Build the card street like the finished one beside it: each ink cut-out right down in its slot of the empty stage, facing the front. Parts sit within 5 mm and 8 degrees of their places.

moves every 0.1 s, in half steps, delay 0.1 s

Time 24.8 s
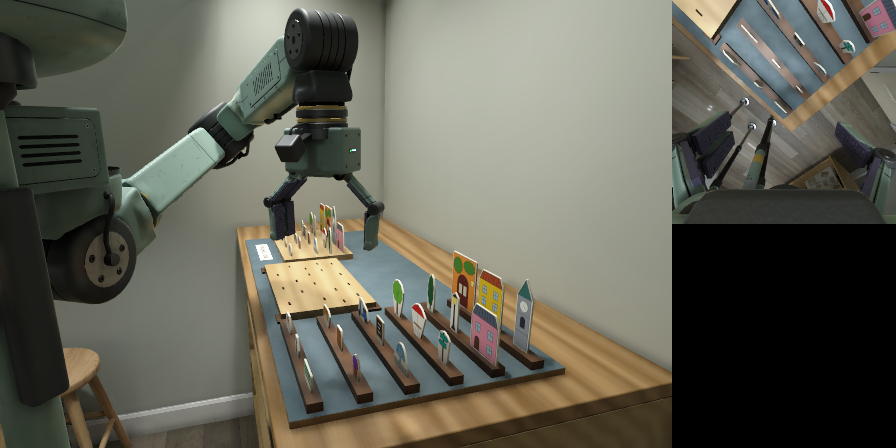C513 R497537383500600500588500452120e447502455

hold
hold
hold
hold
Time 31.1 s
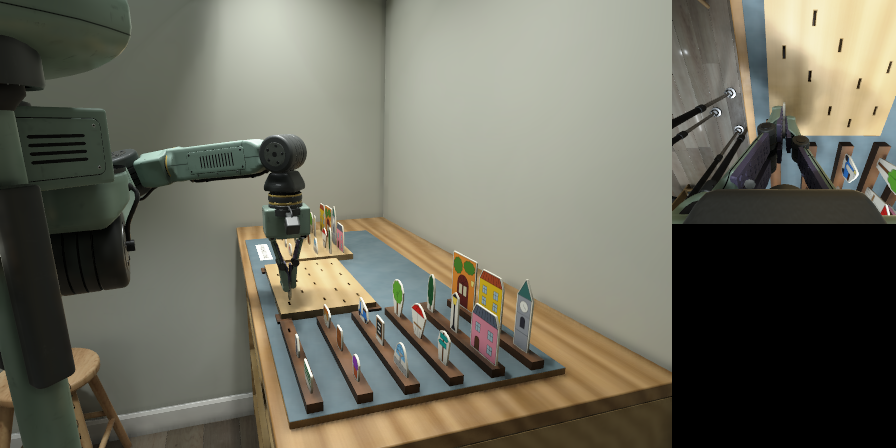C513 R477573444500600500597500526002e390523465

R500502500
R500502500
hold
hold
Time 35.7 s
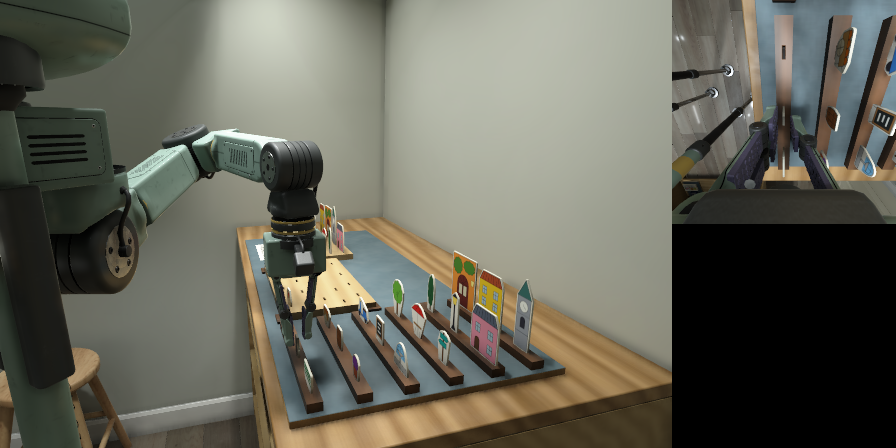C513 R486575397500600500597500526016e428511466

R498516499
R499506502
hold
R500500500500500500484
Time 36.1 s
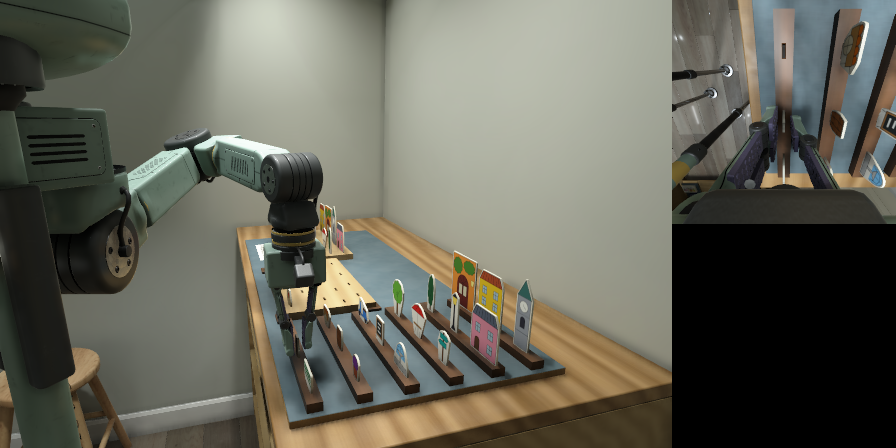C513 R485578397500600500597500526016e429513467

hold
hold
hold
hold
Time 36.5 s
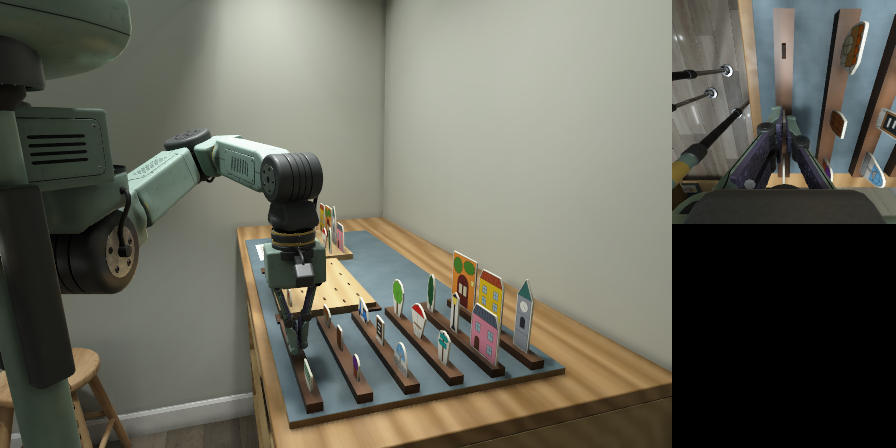C513 R485578397500600500597500526003e429513467

hold
hold
hold
R500498500
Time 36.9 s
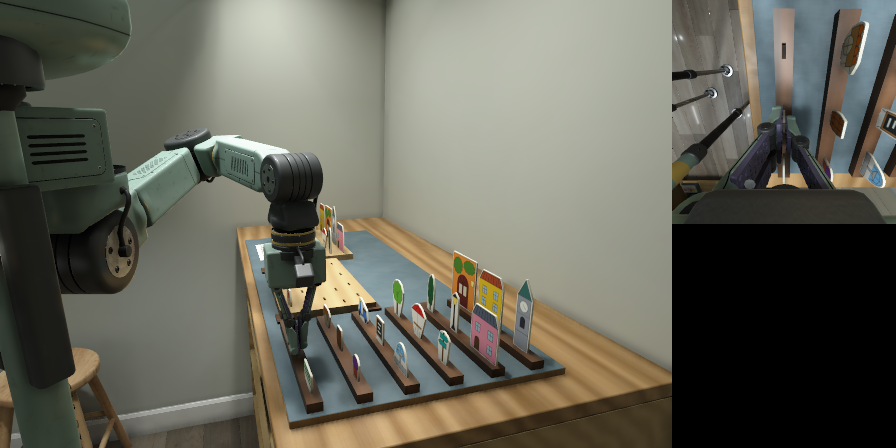C513 R485578397500600500597500526002e429513467

R500486500
R501472503
R500454509
R496442520
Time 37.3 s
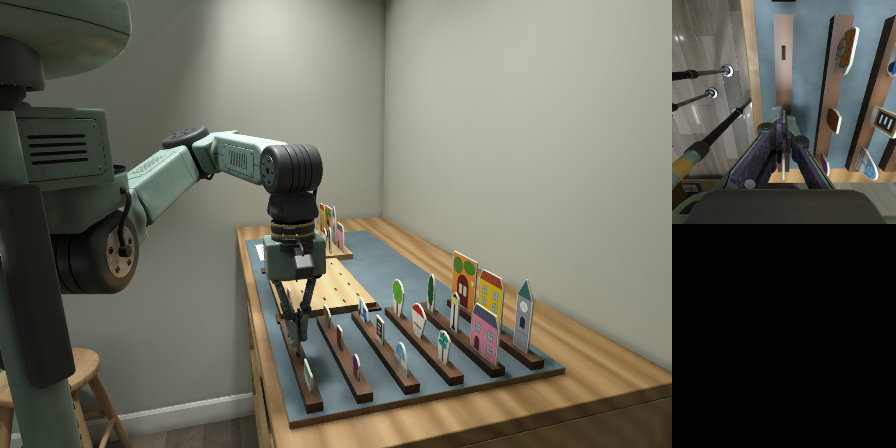C513 R485574397500600500597500526002e428512466

R491448543
R487464566
R481484590
R479494607
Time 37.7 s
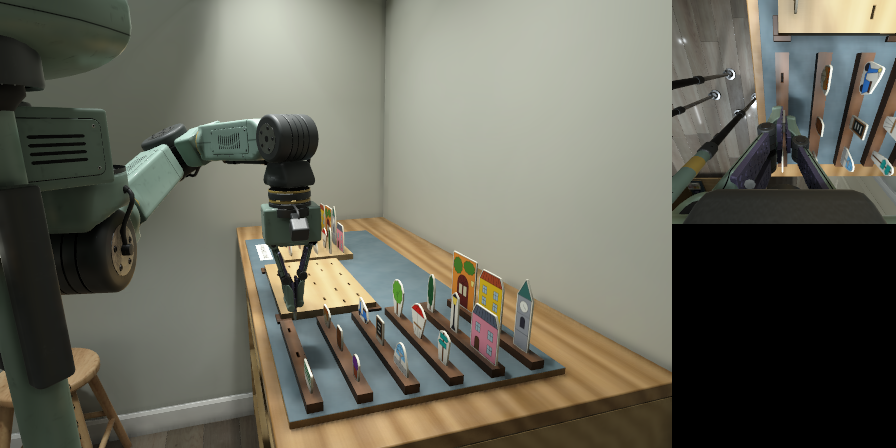C513 R484565405500600500597500526002e418511467

R478500611
R477502613e410506485
R476502615e417496480
R477500613e433502482
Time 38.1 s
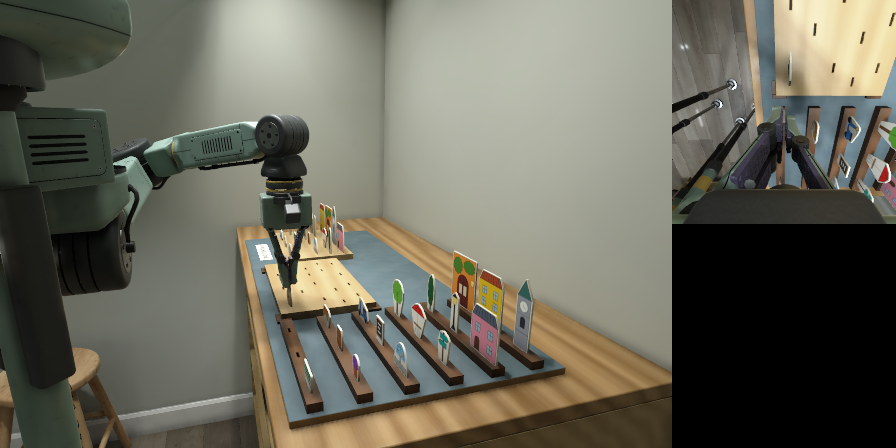C513 R478564431500600499597500526002e398518466

R476502615e440486477
R476504615e451484478
R480512600
R486524581
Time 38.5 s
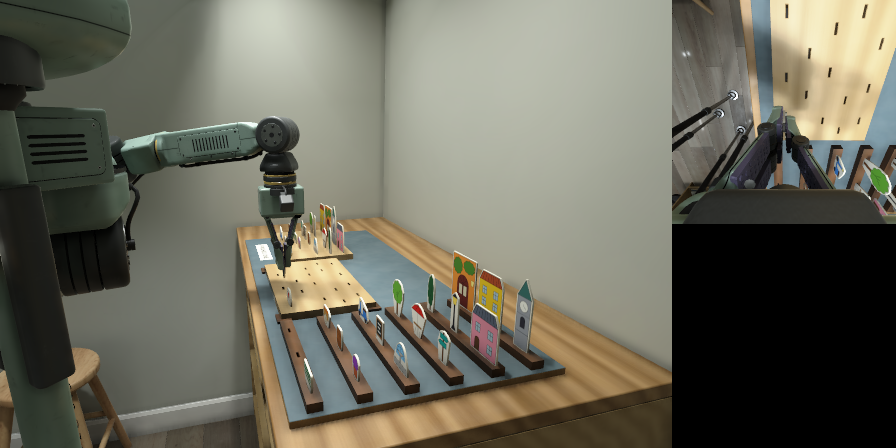C513 R473564454500600499597500526002e385516462

R492534553
R496534525
R499528506
R502520501
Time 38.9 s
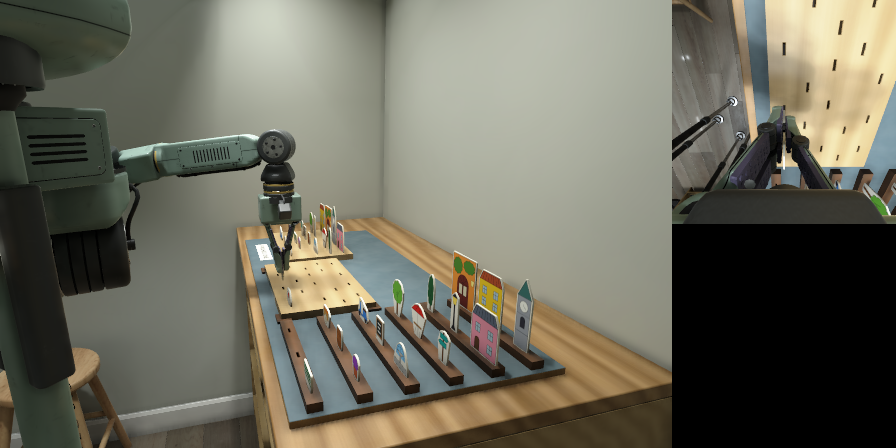C513 R471571464500600500597500526002e382521462

R502512501
R500508500
R498506499
hold
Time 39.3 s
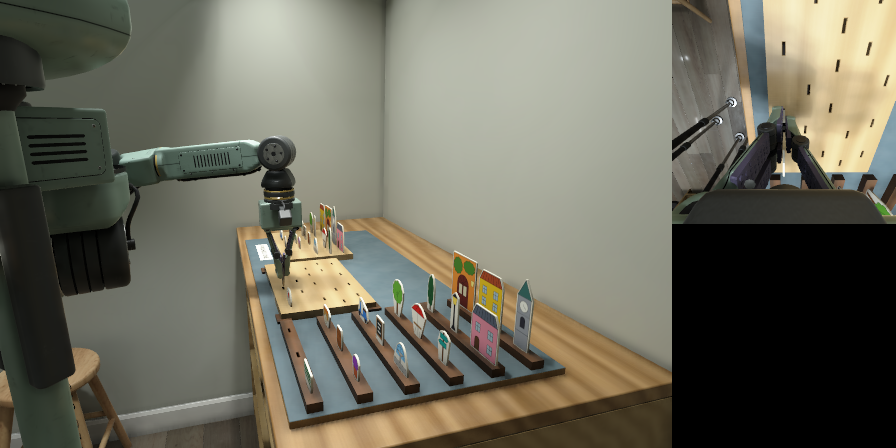C513 R472573464500600500597500526002e382522462

R500502500
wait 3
R501502498
R501504498
R501510498
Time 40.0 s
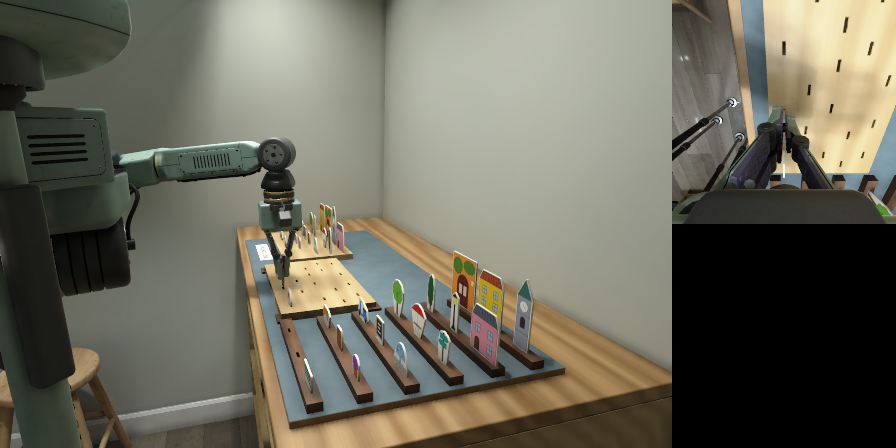C513 R472574464500600500597500526002e382522462

R500512500
R500514500
R500514500
R500516500
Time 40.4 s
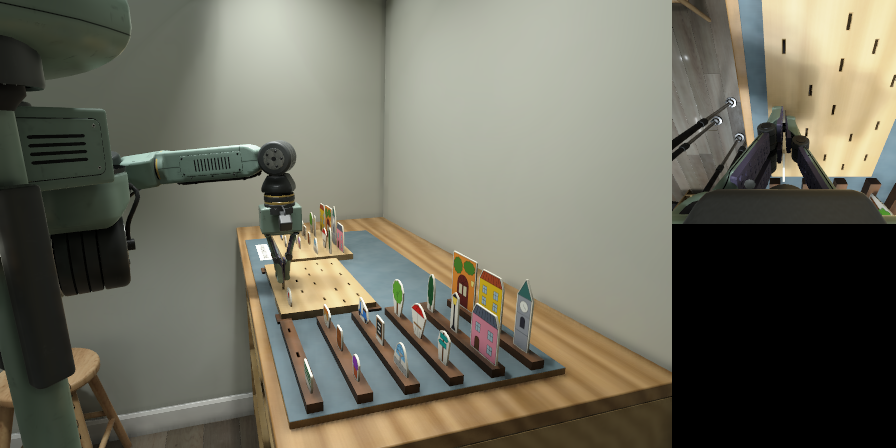C513 R472576464500600500597500526002e382523462

R500514500
R500510500
hold
hold
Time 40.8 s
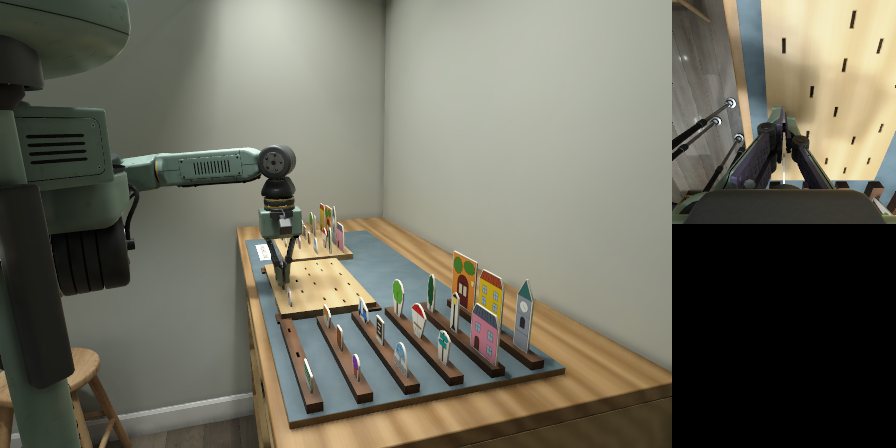C513 R472577464500600501597500526002e382524462

R500506500499500502510
R500502500
hold
hold
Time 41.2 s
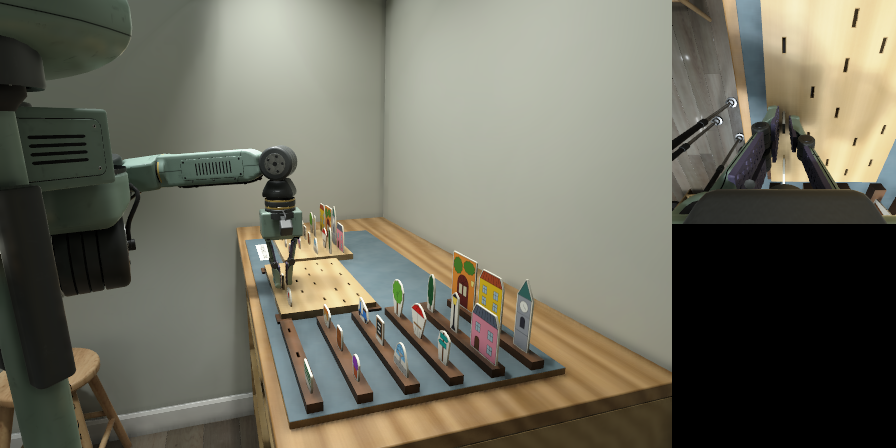C513 R472578464499600500597501526016e382524462

hold
R502498501
R501486498
R501468498
R502448492
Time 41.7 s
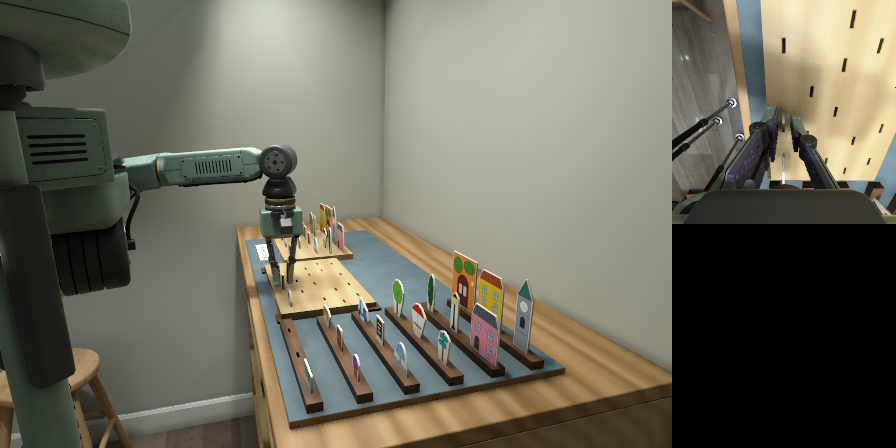C513 R472577464499600500597500526016e382524462

R503438481
R509448459
R513464439
R518484416
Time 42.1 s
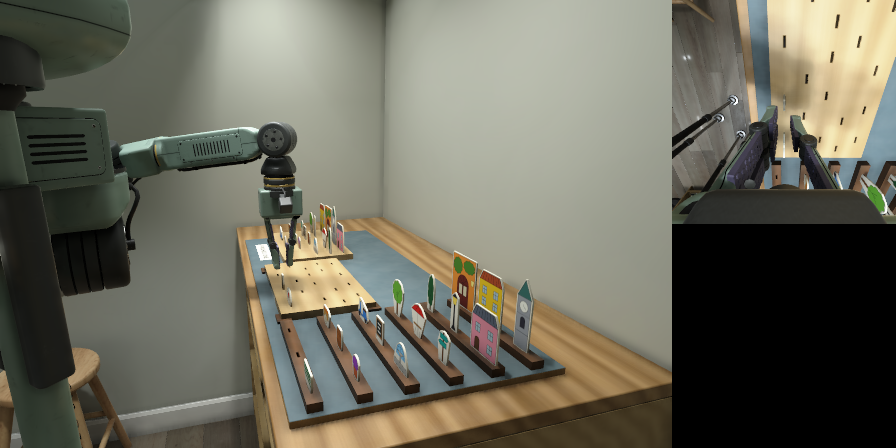C513 R473565459500600500596500526016e384517462

R522496401
R523504394498498499500
R523504394
R523504394498500499500
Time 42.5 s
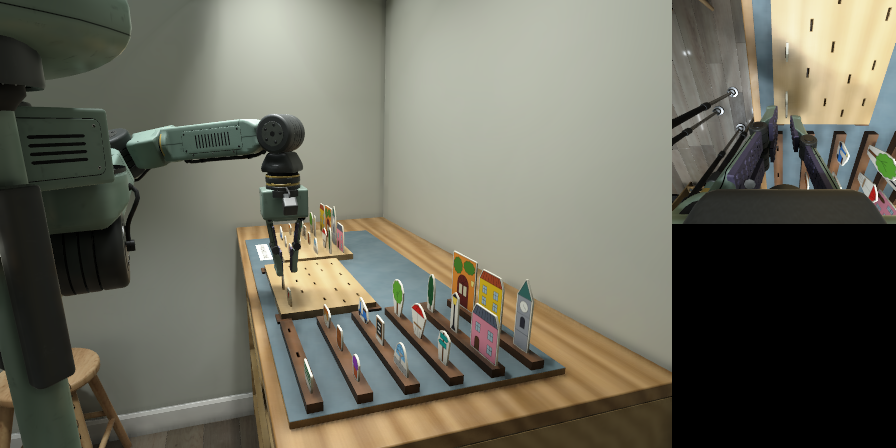C513 R476563442499600501596500526016e391512463

R524504393
R524506393
R523506394e592486507
R523504394e605500507
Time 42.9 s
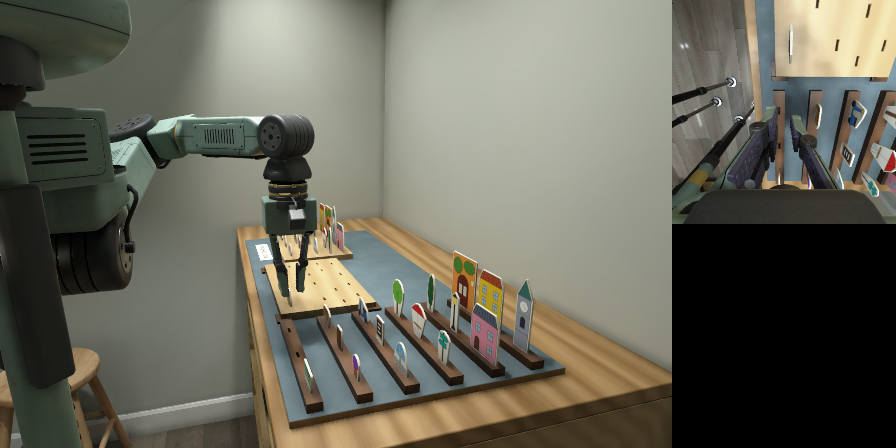C513 R482564417500600501596500527016e405506464

R524504393e619510503
R525504391e627508492
R523506394e630512482
R520510408e617516477
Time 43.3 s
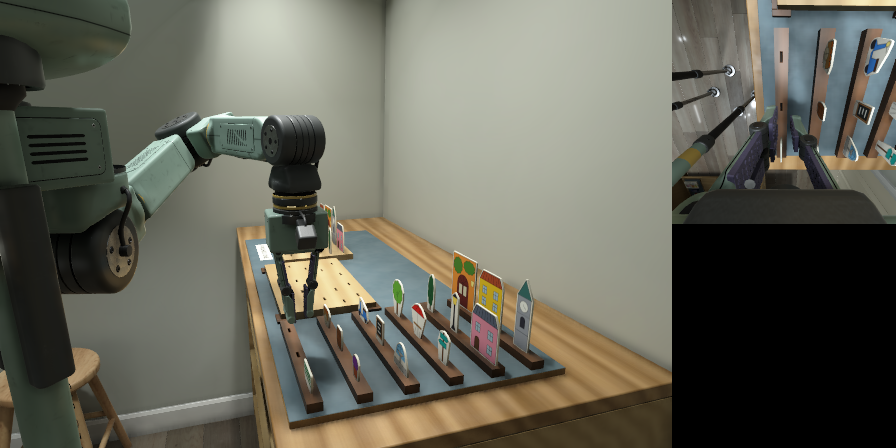C513 R487565394500600501596500527016e430506464

R516514424e594508474
R512518449
R508520468
R505518487
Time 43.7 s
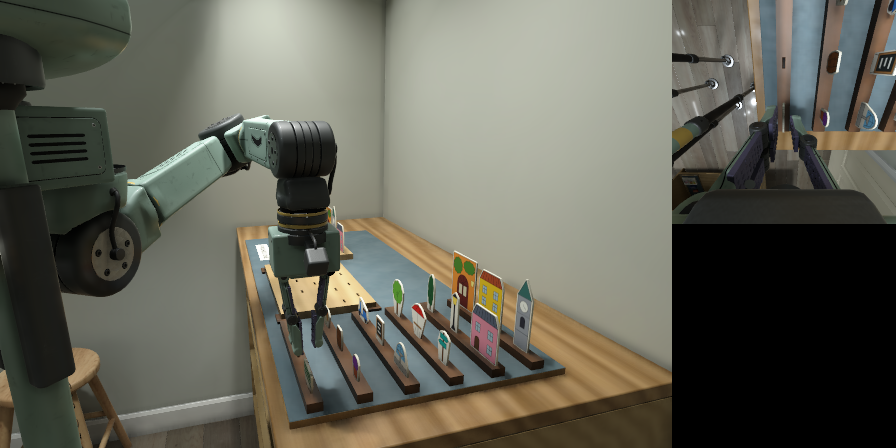C513 R491568378500600500596500527016e450507459

R502514496
R500510500
R500508500
hold
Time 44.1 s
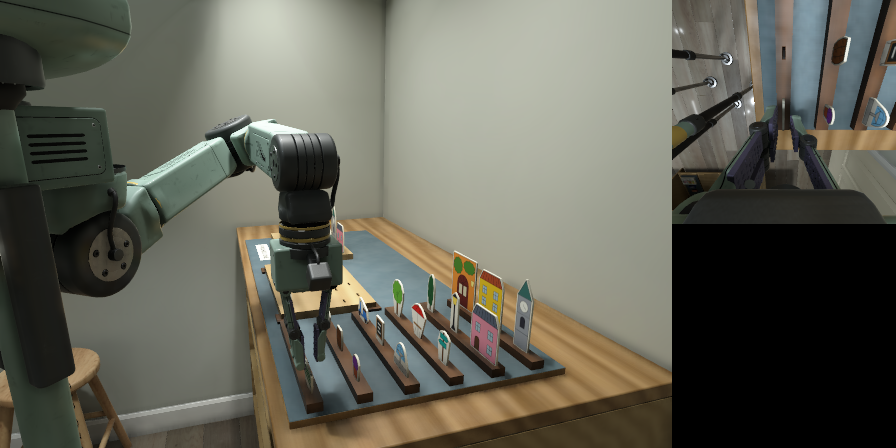C513 R491571376500600500596500527016e453507458

hold
hold
R499512502
R499526502
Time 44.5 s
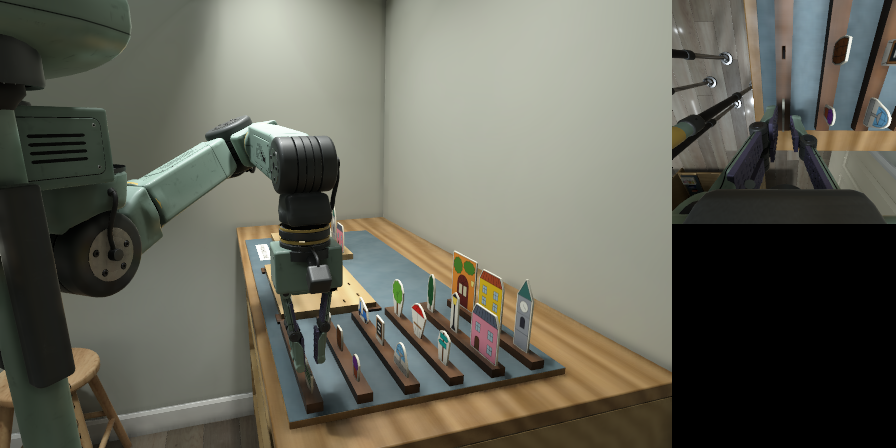C513 R491572376500600500596500527016e453508458

R497530501
R498526499
R498516499
hold
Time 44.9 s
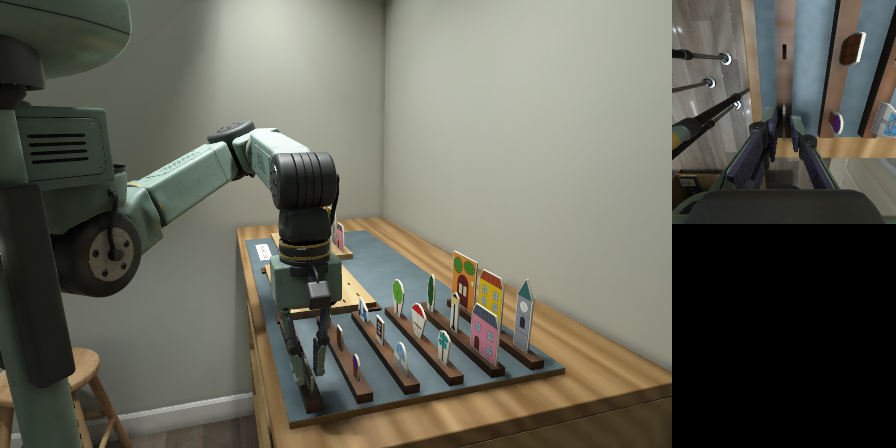C513 R491577377500600500596500527016e453510459

hold
R500500500500500500484
hold
hold
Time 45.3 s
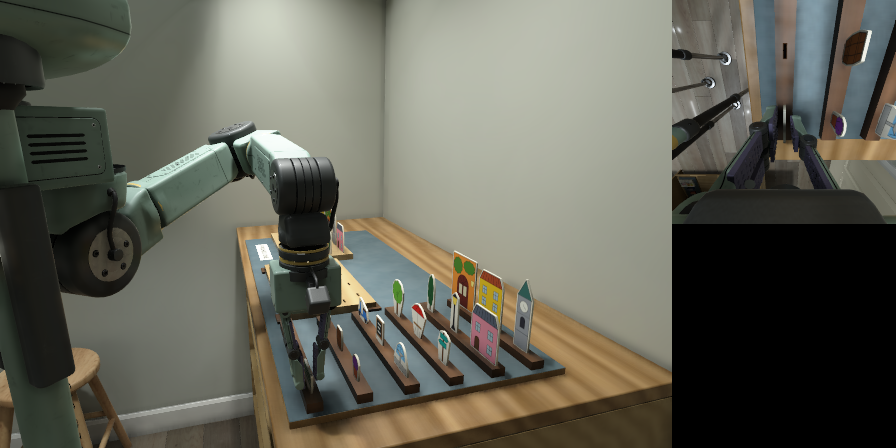C513 R491578377500600500596500527015e453510459

hold
hold
hold
hold
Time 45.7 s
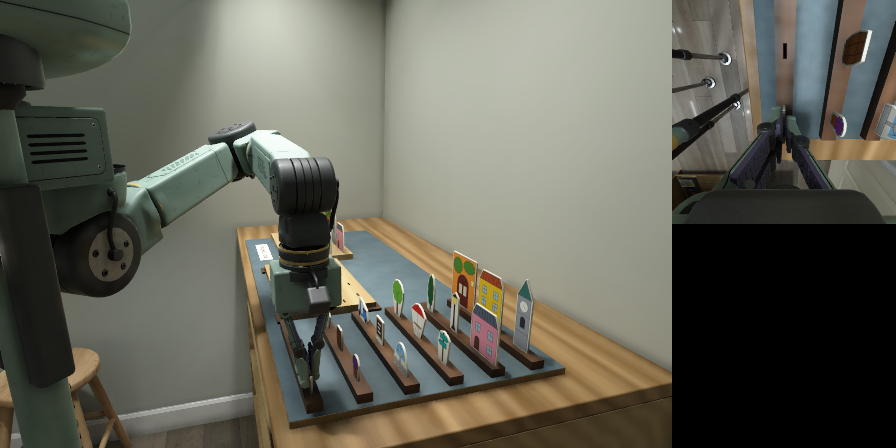C513 R491578377500600500596500527002e453510459

hold
R500498500
R502486501
R502472501
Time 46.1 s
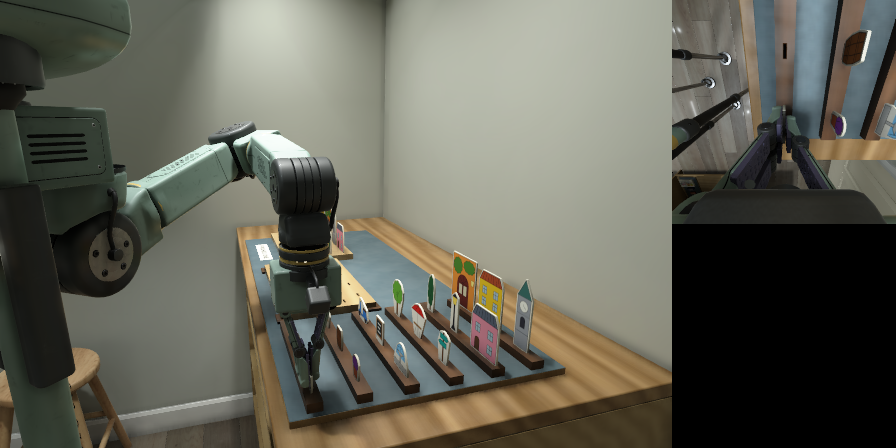C513 R491578377500600500596500527002e453510459

R499456506
R498444517
R494448540
R492462561
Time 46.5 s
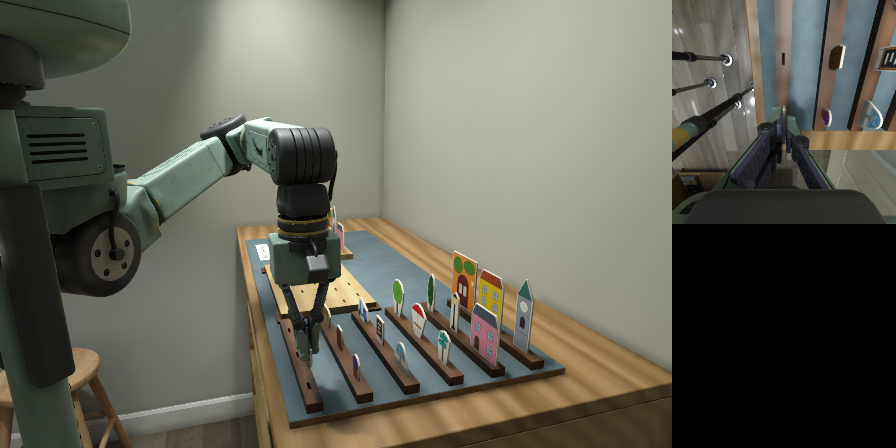C513 R491568379500600500596500527002e450507459

R490480586
R488494603
R486500610
R485502612
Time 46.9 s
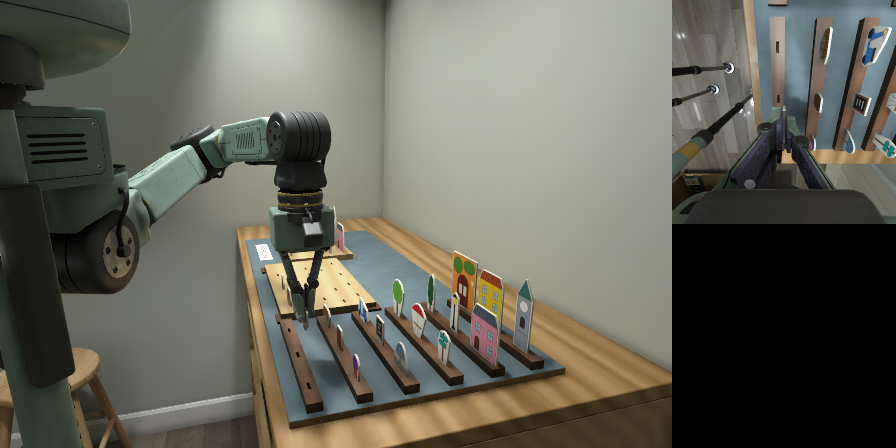C513 R488564398500600499596500527002e433512466

R487502611
R488502610e407506500
R486500613e411496493
R485500612e416486486
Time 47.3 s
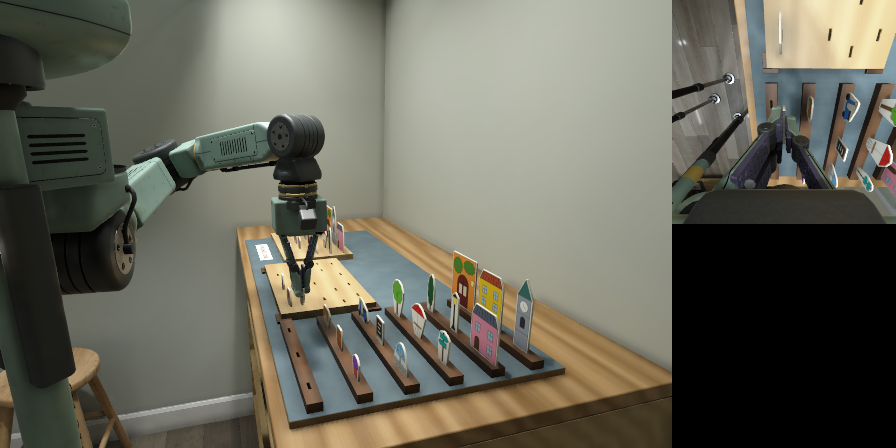C513 R485564421500600499596500527002e412519469

R485502612e427486483
R487502609e443498487
R487500609e456512492
R487500611e467510494
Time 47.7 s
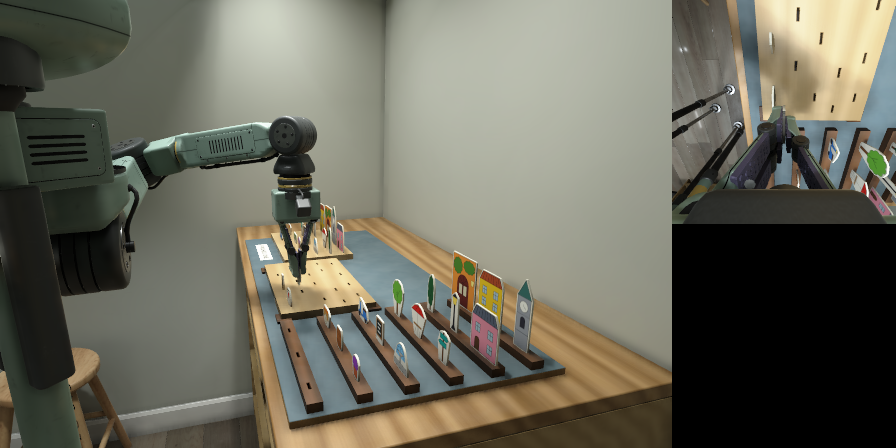C513 R482564445500600499596500527002e396517466

R488502610e468484487
R487506609e477480488
R489514592
R492526569
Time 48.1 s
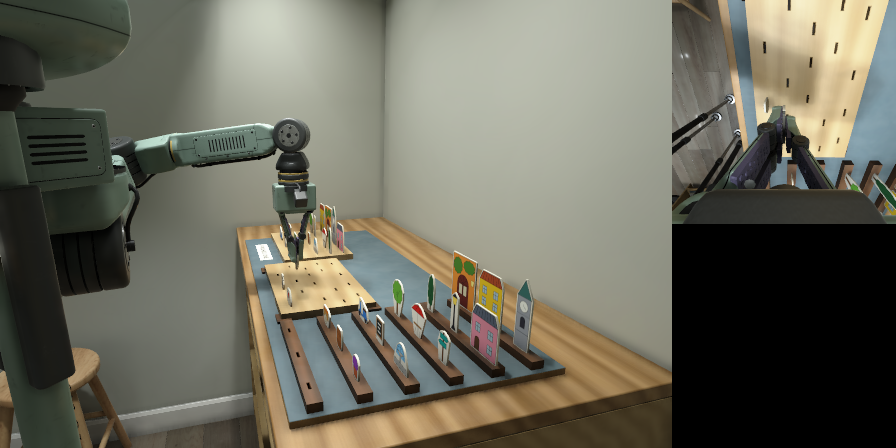C513 R479565467500600499596500527002e390517464

R497532539
R499532518
R502524505
R502518501
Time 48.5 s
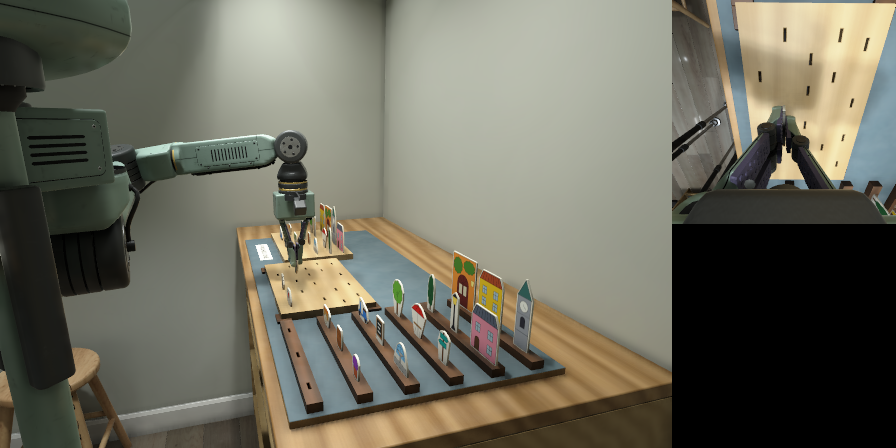C513 R478571475500600500596500527002e389520464

R501512498
R501508498
R500504500
R500504500
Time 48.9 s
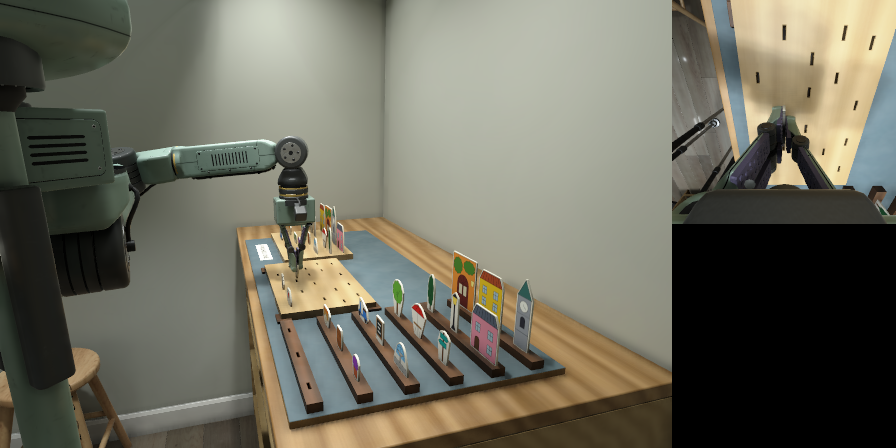C513 R478574475500600500596500527002e389521464

hold
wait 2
R500502500
R500504500
R500508500
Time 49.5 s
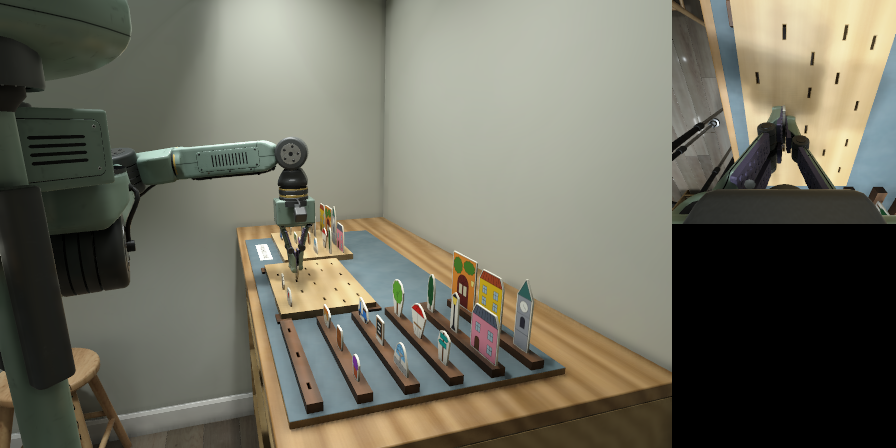C513 R478574475500600500596500527002e389522464

R500512500
R500516500
R500516500
R500514500
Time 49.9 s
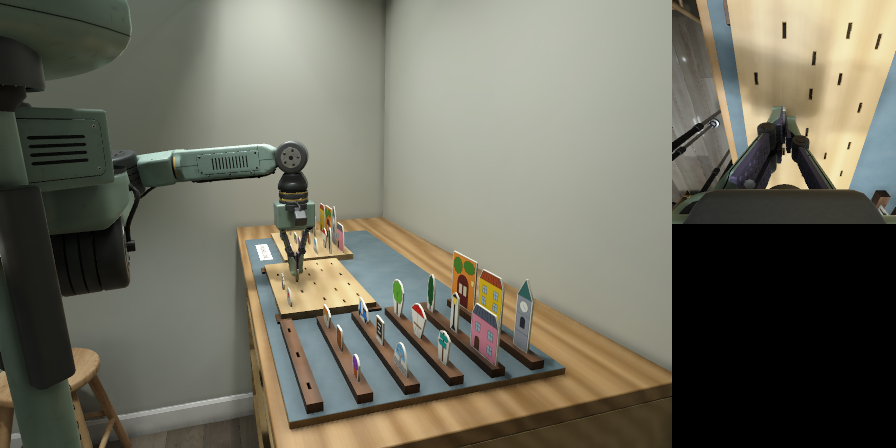C513 R478576475500600500596500527002e388523465

R500514500
hold
hold
R500506500500500500510
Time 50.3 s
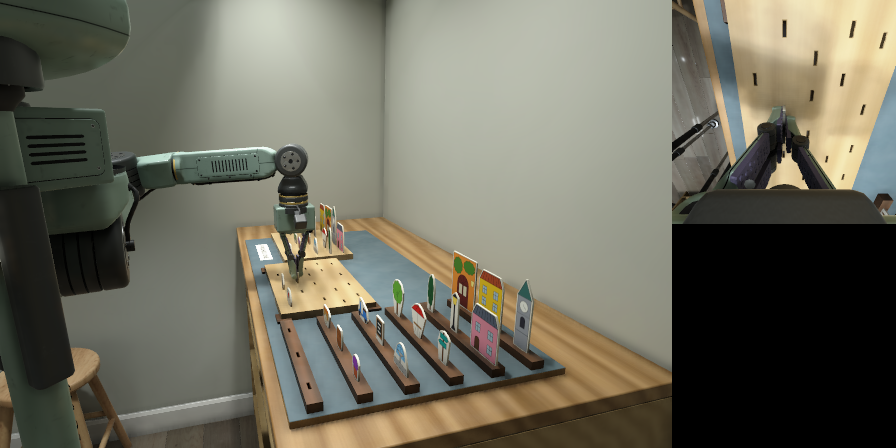C513 R478578475500600500596500527002e388523465

R500502500
R500500500
hold
hold
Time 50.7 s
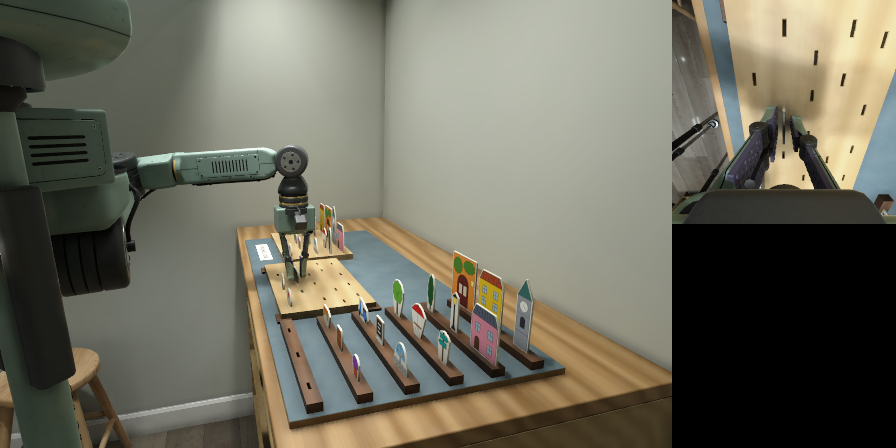C513 R478578475500600500596500527016e388524465

R500496500
R500486500
R501470498
R504454488
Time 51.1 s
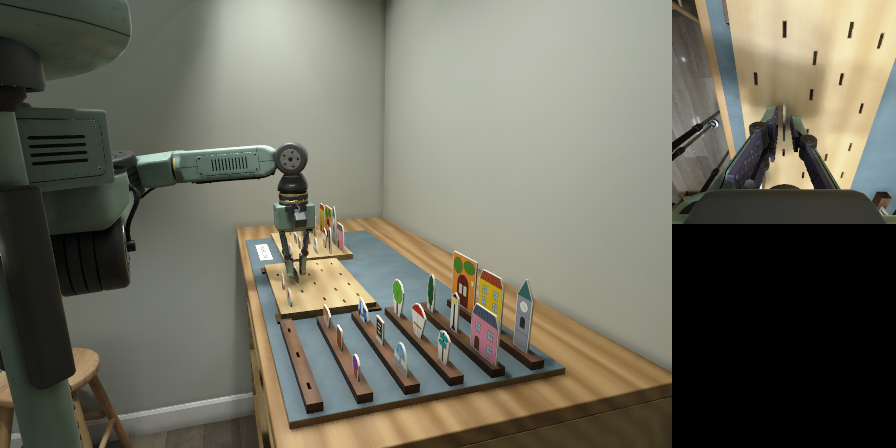C513 R478576475500600500596500527016e388523465

R509444475
R517452452
R525470429
R530488412
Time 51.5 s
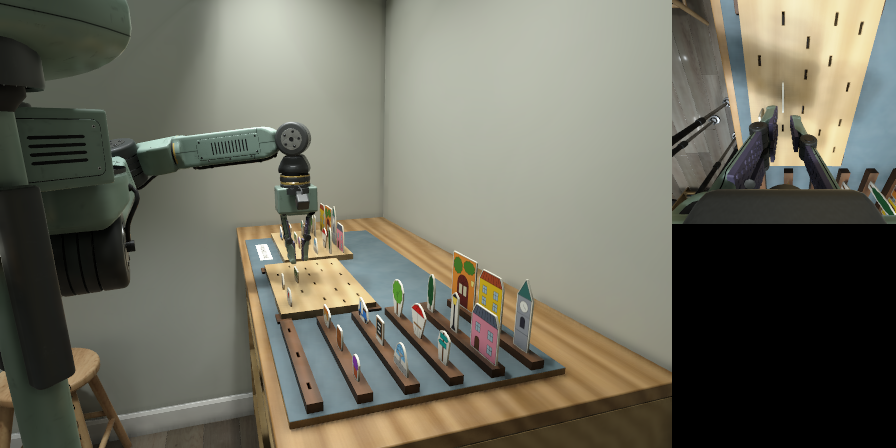C513 R480567469500600500596500527016e390517464

R534496400
R536500396
R536500396
R535500398
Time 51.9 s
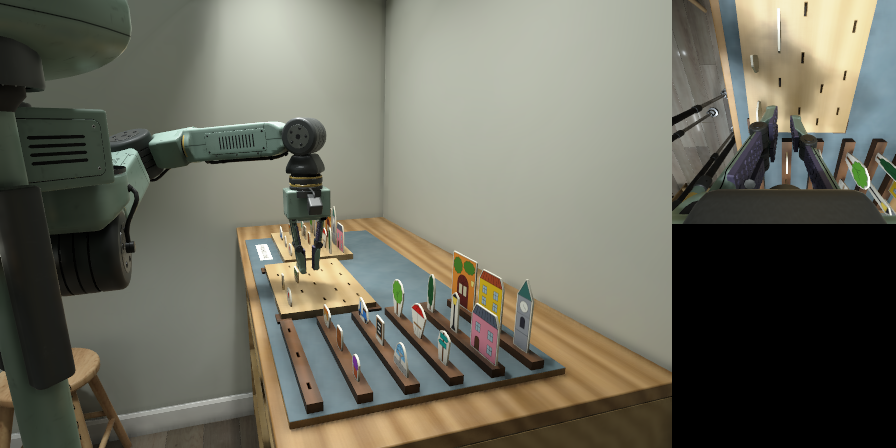C513 R488565447500600501596500527016e398513465

R534500400
R530506412
R525510425
R517516448
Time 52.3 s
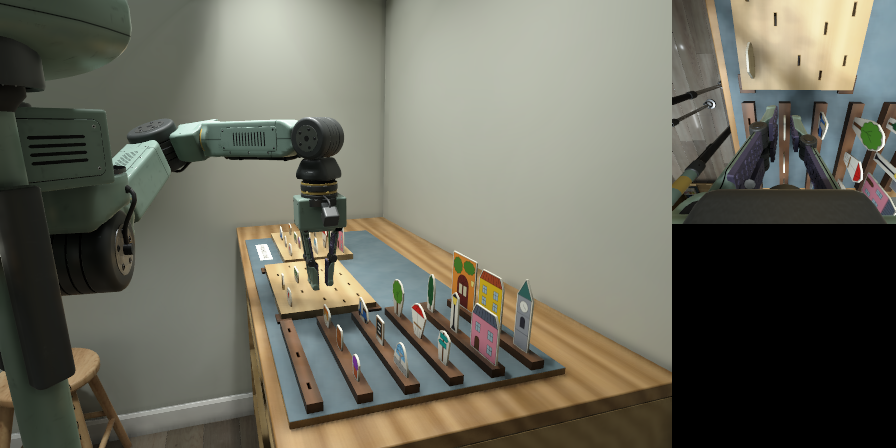C513 R494566427500600501596500527016e412508466

R510520469
R504520488
R502516496
R500510500
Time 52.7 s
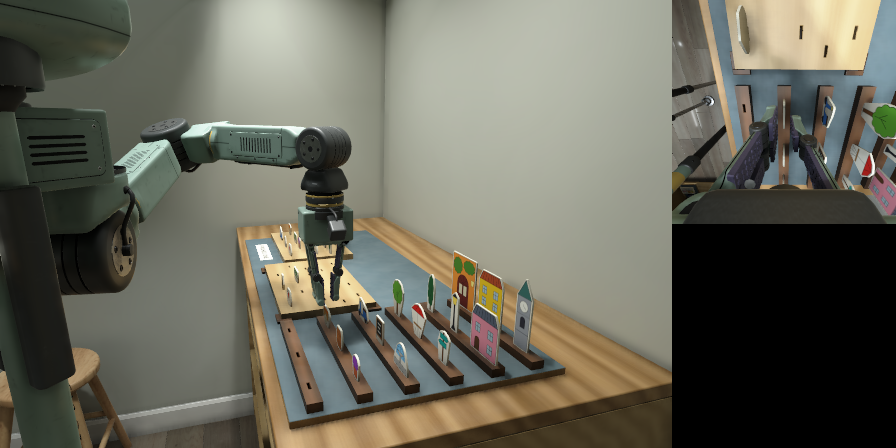C513 R496569421500600500596500527016e418508466

R500506500
hold
hold
hold
R500514500
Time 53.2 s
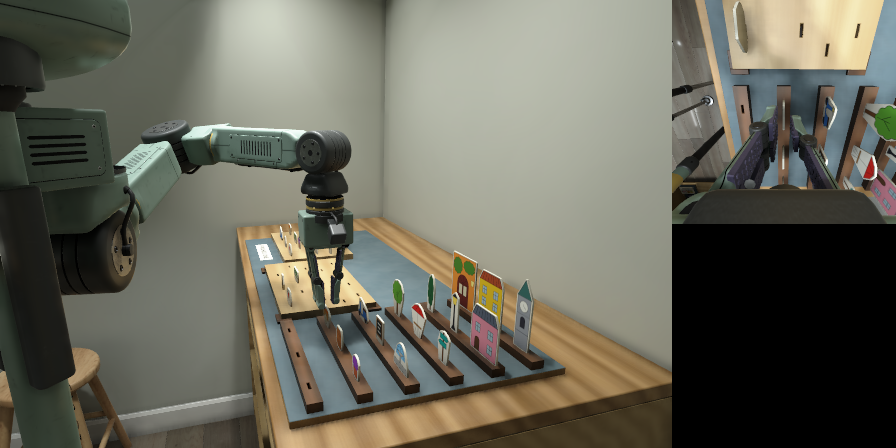C513 R496571421500600500596500527016e418509466

R500528500
R500534500
R500528500
R500518500
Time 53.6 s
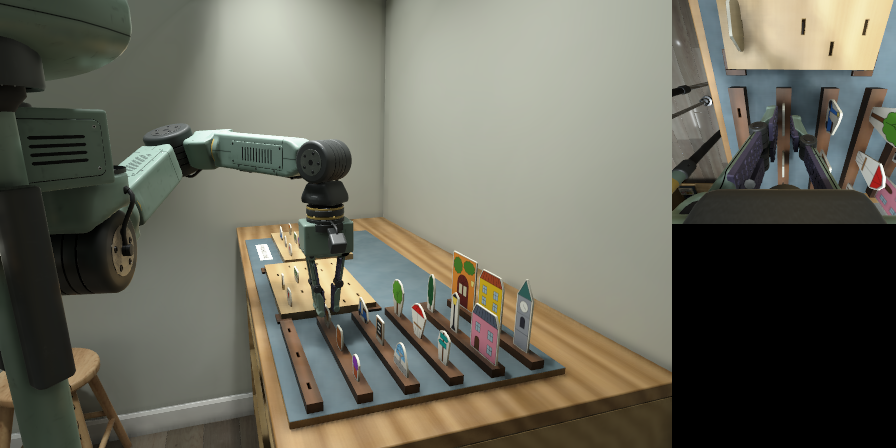C513 R496575421500600500596500527016e418511467

hold
hold
R500500500500500500484
hold
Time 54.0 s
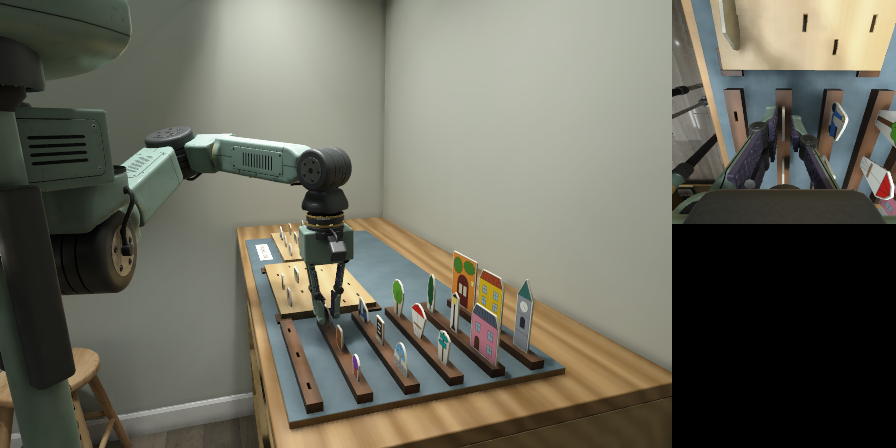C513 R496577421500600500596500527016e419512467

hold
hold
hold
hold
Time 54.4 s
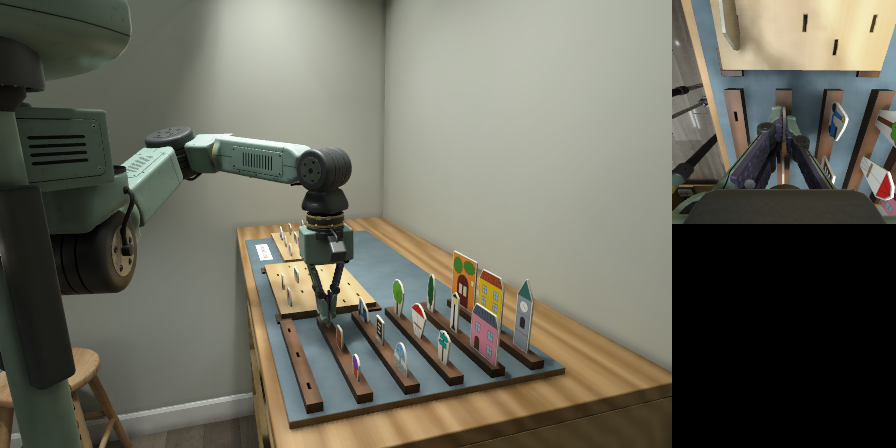C513 R496577421500600500596500527003e419512467

hold
hold
R500498500
R500486500
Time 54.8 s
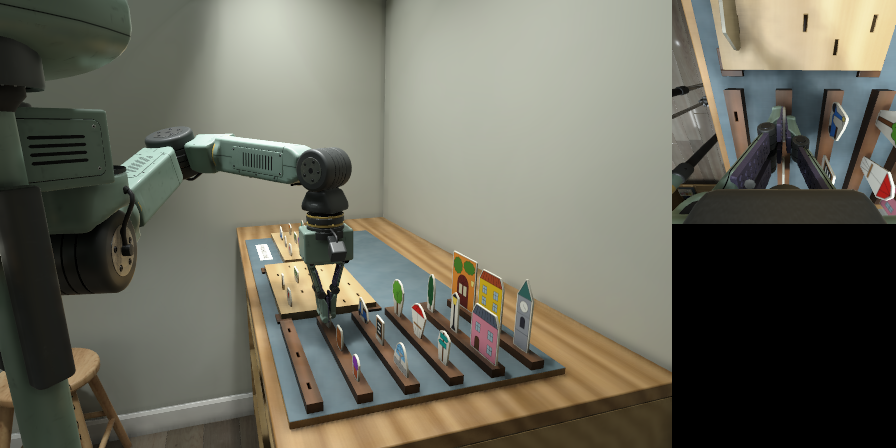C513 R496577421500600500596500527002e419512467

R499472502
R496456512
R491448525
R483454552
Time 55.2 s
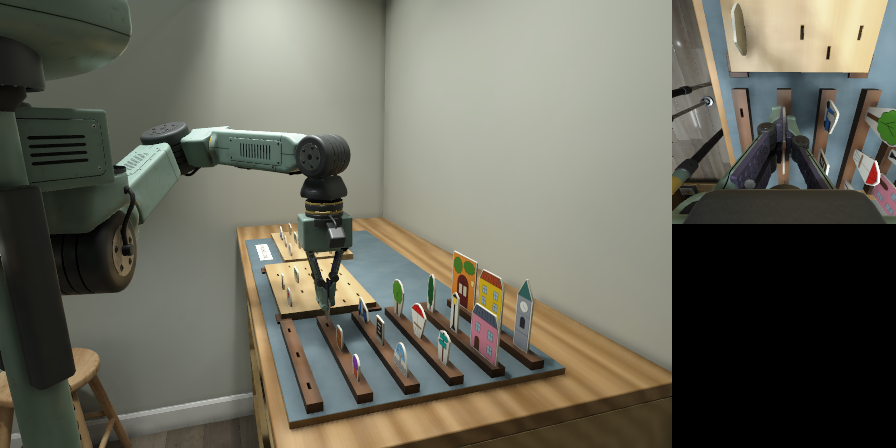C513 R496571423500600500596500527002e417510466

R476472578
R470486597
R468494605
R466498609
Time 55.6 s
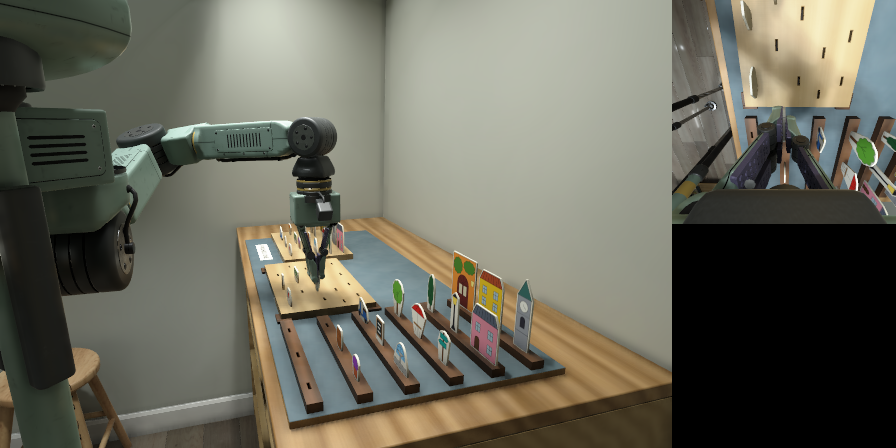C513 R490565440500600500596500527002e406511466

R466500609
R464498612
R465498611
R467498607
